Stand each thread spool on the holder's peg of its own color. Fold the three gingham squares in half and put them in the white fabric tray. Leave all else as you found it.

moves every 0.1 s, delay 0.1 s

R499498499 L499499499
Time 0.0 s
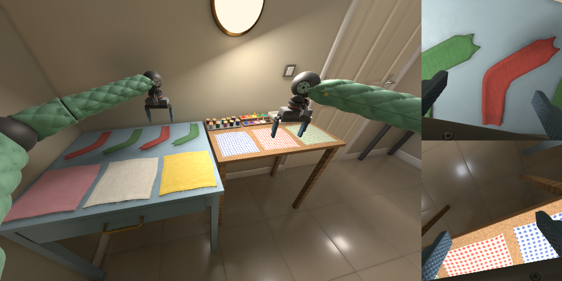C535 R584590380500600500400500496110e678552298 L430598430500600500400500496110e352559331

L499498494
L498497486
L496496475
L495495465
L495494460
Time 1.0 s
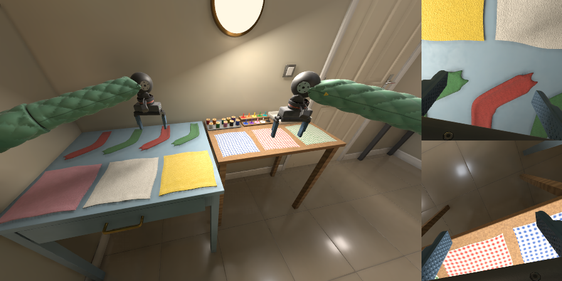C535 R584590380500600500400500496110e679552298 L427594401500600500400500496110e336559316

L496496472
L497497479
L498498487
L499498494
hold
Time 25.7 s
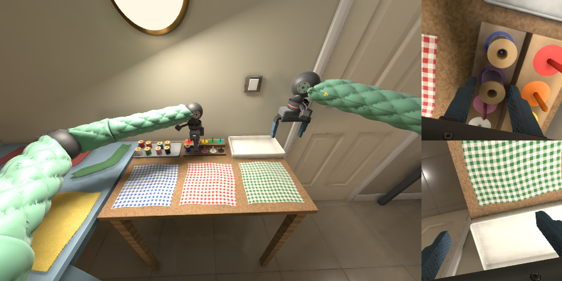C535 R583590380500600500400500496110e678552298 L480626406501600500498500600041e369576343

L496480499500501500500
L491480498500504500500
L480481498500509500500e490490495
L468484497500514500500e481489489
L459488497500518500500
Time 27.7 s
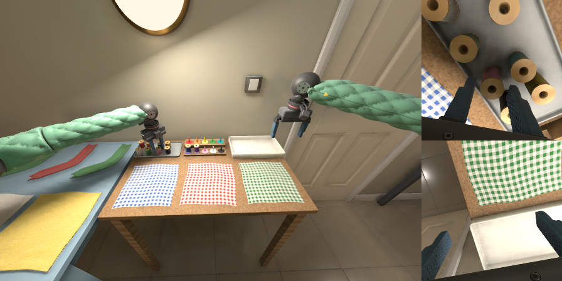C535 R584591380500600500400500496110e679552298 L427626403500600500566500575041e336572315

hold
hold
L500498500
L500499500500500500493
L500499499
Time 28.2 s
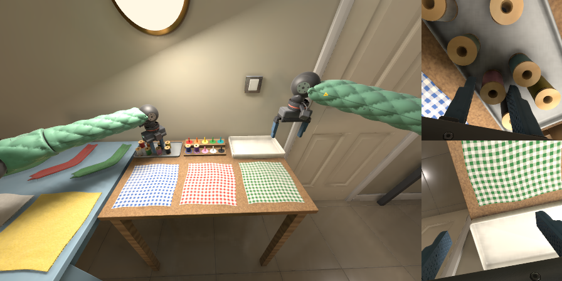C535 R584590380500600500400500496110e679552298 L427628403500600500566500575041e336573315

hold
L499498499500500500493
hold
L500499499500500500493
L500499499
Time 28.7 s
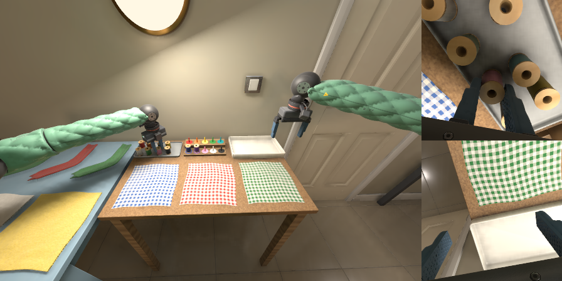C535 R584591380500600500400500496110e679552298 L427628403500600500566500575028e336573315

hold
hold
hold
L499489499e503496504
L499479499e503490505
L500470499
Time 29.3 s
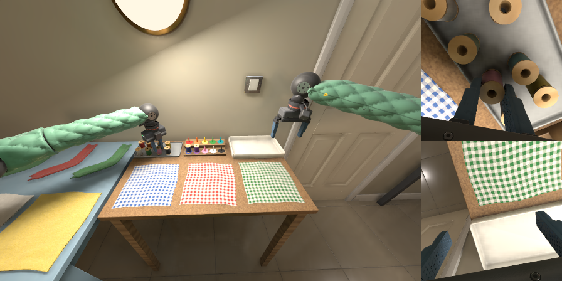C535 R584591380500600500400500496110e679552298 L427626403500600500566500575028e336573315

L501469498
L507473499500497500500
L515483500500493500500
L527488501500489500500
L536489501500485500500
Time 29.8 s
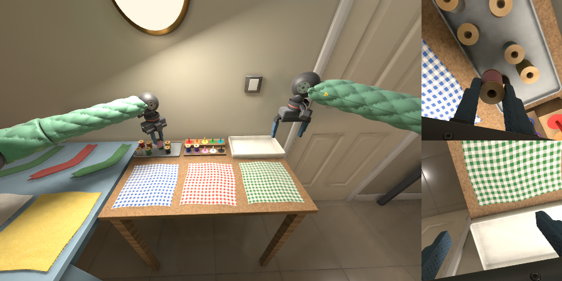C535 R584590380500600500400500496110e679552298 L432614403500600500561500579028e337567317

L543491501500482500500e527499528
L548493501500481500500
L548495501501482500500
L546496501501483500500
L542498501500485499500
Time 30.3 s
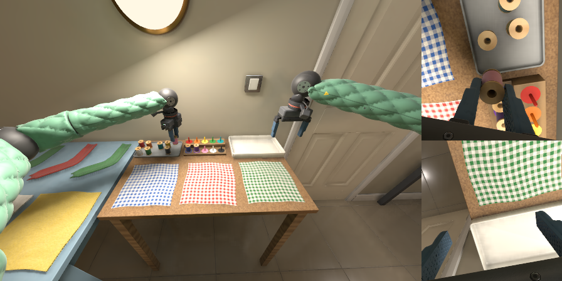C535 R584590380500600500400500496110e678552298 L455610404499600500533500594028e350566330

L539500501500487499500e532503524
L538501501500488500500e531503522
L537502501501489500500e531502521
L537504500501490500500
L537505501500490500500
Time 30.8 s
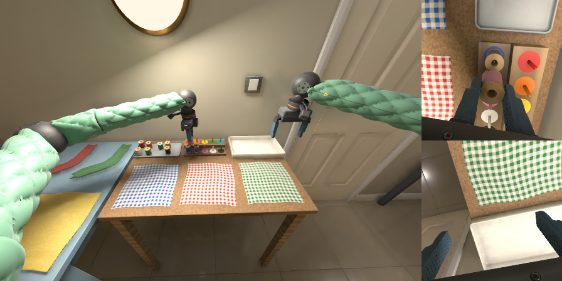C535 R584591380500600500400500496110e678552298 L475612405500600500511500599028e364567341

L534506501500491499500
L530506500500493499500
L522505500501495500500
L515503499501497500500
L507501499
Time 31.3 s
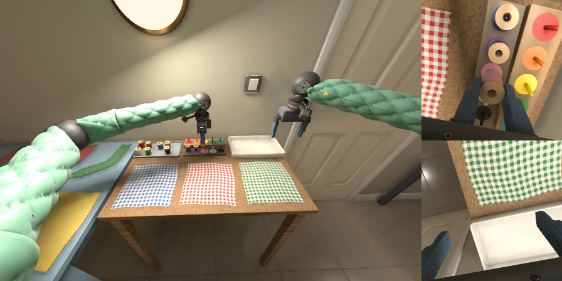C535 R583590380500600500400500496110e678552298 L491616405499600500498500600028e378570348

hold
L499498499
hold
L500499499
L500501500499499500500
L500503500
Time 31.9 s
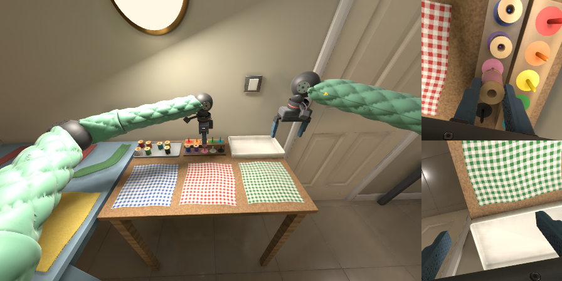C535 R583590380500600500400500496110e678552298 L491616405500600501498499600028e378570349

L499504500
L499504499
L499504499
L499505499
L499505499
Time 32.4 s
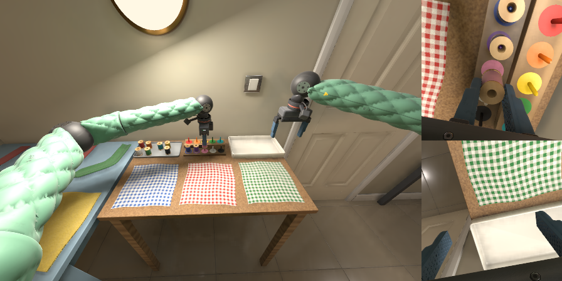C535 R583590380500600500400500496110e678552298 L492619406500600500497500600028e379571349

L499505499
L499504499
L499504499
L499504499
L499505499
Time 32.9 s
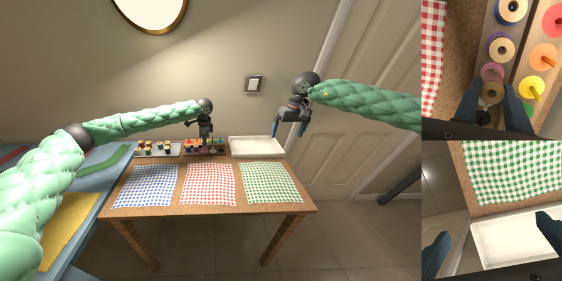C535 R583590380500600500400500496110e678552298 L491622406500600500497500600028e379573349

L499505499
L499505499e505503502
L500504499e505503502
L500504499e505503502
L499504499
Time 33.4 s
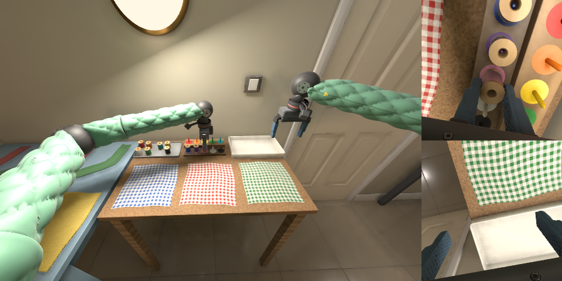C535 R583590380500600500400500496110e678552298 L492625406500600500497500600028e379574348

L499503499
hold
L499498499
hold
hold
hold
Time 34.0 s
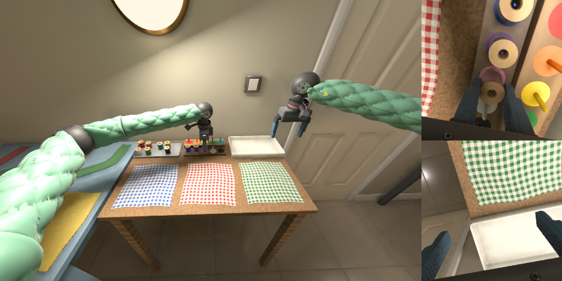C535 R583591380500600500400500496110e678552298 L491626406500600500497500600028e379575348

hold
hold
L499499499500500500513
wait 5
L499491499
L499483499
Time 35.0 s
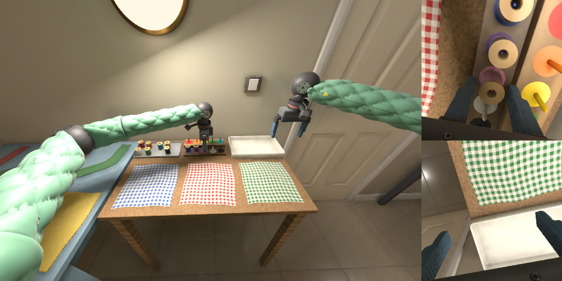C535 R583591380500600500400500496110e678552298 L491626406500600500497500600041e379575348

L496480499
L492482498
L481486498
L471488497
L459490497
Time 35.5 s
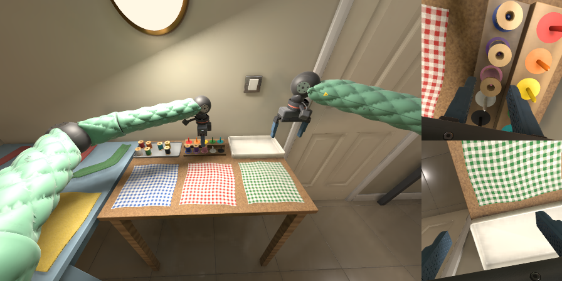C535 R583591380500600500400500496110e678552298 L488619406500600500497500600041e376571347

L452491496e468497481
L448493496e465496478
L448494496e466496477
L449496496
L453497497
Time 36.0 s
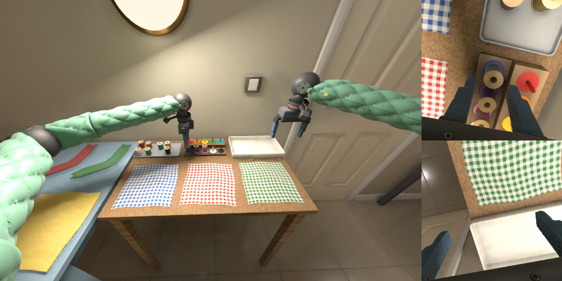C535 R583590380500600500400500496110e678552298 L465615404500600500497500600041e358569336

L454499497
L453500497
L449501496
L447501496e473499473
L446502496e474499472
